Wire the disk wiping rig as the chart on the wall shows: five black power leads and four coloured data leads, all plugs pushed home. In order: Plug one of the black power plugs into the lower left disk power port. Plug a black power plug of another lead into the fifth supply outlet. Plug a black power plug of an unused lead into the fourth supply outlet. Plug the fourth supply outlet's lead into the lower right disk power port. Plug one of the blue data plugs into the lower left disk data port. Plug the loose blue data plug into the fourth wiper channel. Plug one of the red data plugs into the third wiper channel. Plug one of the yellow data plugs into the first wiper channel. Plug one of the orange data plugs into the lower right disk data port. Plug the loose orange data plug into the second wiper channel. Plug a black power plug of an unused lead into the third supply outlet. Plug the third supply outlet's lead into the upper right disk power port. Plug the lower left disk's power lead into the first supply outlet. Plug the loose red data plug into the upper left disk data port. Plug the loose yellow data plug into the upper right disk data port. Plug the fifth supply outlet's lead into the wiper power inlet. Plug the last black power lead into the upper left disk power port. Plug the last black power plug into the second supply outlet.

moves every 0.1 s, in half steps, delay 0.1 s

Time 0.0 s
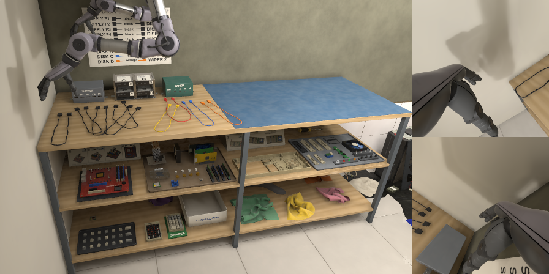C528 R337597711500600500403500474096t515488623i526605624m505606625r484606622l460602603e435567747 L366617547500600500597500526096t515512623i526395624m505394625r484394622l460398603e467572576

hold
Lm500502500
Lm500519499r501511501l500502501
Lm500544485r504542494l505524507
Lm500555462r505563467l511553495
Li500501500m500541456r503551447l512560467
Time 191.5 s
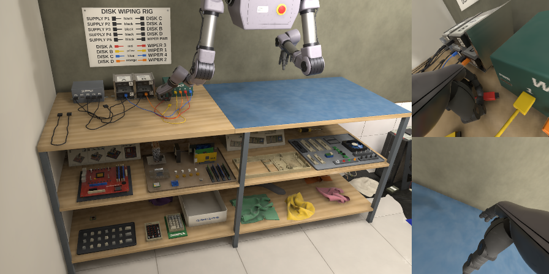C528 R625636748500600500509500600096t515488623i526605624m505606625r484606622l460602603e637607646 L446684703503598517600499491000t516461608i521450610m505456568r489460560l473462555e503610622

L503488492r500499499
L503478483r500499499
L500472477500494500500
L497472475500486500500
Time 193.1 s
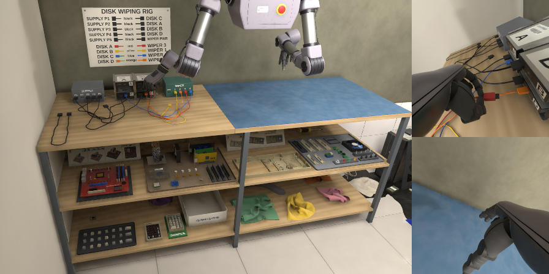C528 R625636748500600500509500600096t515488623i526605624m505606625r484606622l460602603e637607646 L430662684492598515583498555000t516461608i521450610m505455563r488457556l472460551e486603615

L425478465498482499500t501495498i500505497m500500499l500500499
L417484470498496499500t501494497i500506496r500500499l500500499
L413490474500508500500t500496498i499504497
L417496479500514500500t501495498i500505497m500500501r500501500l500500501
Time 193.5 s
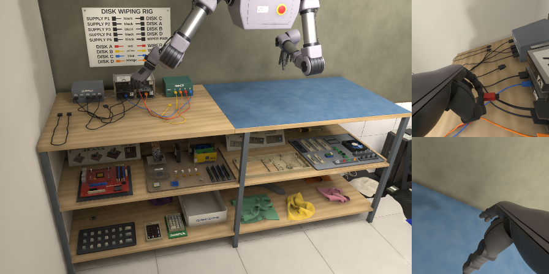C528 R625637748500600500509500600096t515488623i526605624m505606625r484606622l460602603e637607646 L411657675490598514575498566000t516461608i521450610m505455563r488457556l472460551e467592611

L432498484500512500500
L451500488499510502500
L475500494i500506496
L492500497500502500500t500495498i499505497r500499500
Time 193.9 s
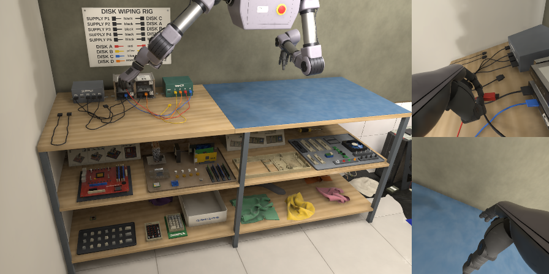C528 R625637748500600500509500600096t515488623i526605624m505606625r484606622l460602603e637607646 L398657672491598515580499560000t516461609i521450610m505455564r488458556l472460552e456582609

Lt500496498r500500501
hold
Lm500500501l500501501
hold
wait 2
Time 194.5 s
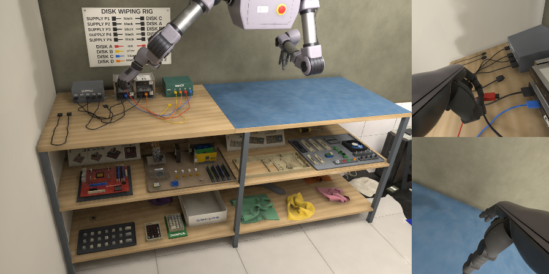C528 R625636748500600500509500600096t515488623i526605624m505606625r484606622l460602603e637607646 L398657672491598515580498559000t516461609i521450610m505455565r488458557l472461553e456581609

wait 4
L494506522500498514500
L490514543498496529500
L491518556498496534500t501495498
L489516559498496537500t501494497i500506496m500500499
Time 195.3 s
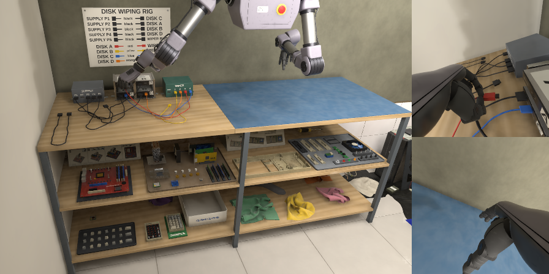C528 R625636748500600500509500600096t515488623i526605624m505606625r484606622l460602603e637607646 L396658678478597514579509561000t516461609i521450610m505455565r488458557l472461553e462590615

L488510554499498525500t501493497r500499499l500499499
L493506542i500507495m500500498
L492500524i500506496
L499500506501500503500t500496498i499504497
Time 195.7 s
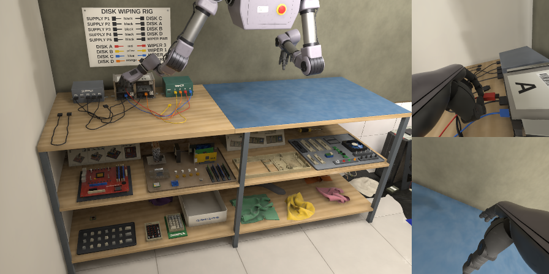C528 R625636748500600500509500600096t515488623i526605624m505606625r484606622l460602603e637607646 L393660688465593513576520562000t516461608i521450610m505455563r488457557l472460552e471601629

Lm500500501
Lr500501501
Lm500500502l500501501
hold
hold
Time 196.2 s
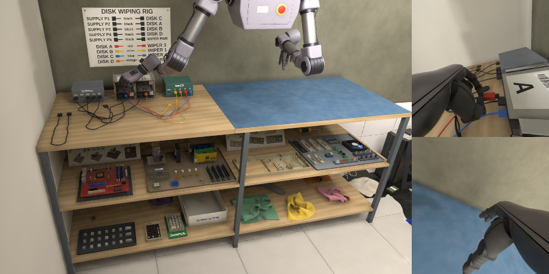C528 R625637748500600500509500600096t515488623i526605624m505606625r484606622l460602603e637607646 L393660688464592513576521562000t516461608i521450610m505455564r488458557l472460552e472602630

L499500502498498511500
L500500504496498521500
L502502508496500514500i500505497
L499500509
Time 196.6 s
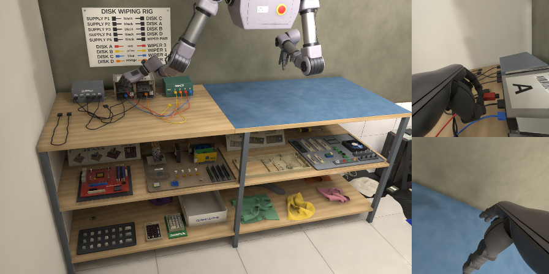C528 R625636748500600500509500600096t515488623i526605624m505606625r484606622l460602603e637607646 L393660689456589511573529562000t516461608i521450610m505455565r488458557l472461553e474603632

L495498511
L497500512
L499500513
L498498515502500501500
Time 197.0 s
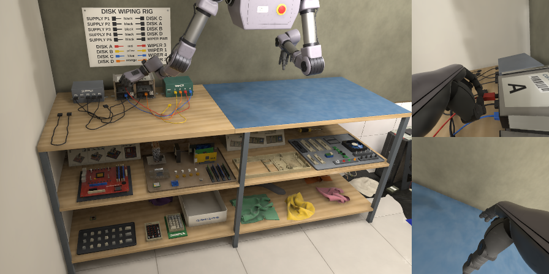C528 R625637748500600500509500600096t515488623i526605624m505606625r484606622l460602603e637607646 L392660691455589510573530562000t516461608i521450610m505455565r488458557l472461553e475604635

L497496520t501495498
L497494524t501494497i500506496m500500499r500500499l500499499
L497494524t501493497i499508496r500499499
Lt501493496i499509495m500500498
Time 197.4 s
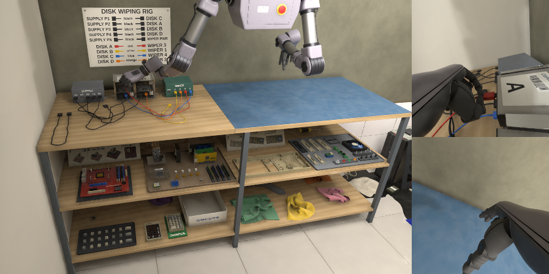C528 R626637748500600500508500600096t515488623i526605624m505606625r484606622l460602603e637607646 L392660691455589510572530562000t515460608i521449610m505455565r488458557l472461552e475604637

Lt501492496i499510494l500500499
hold
Lr500500499
hold
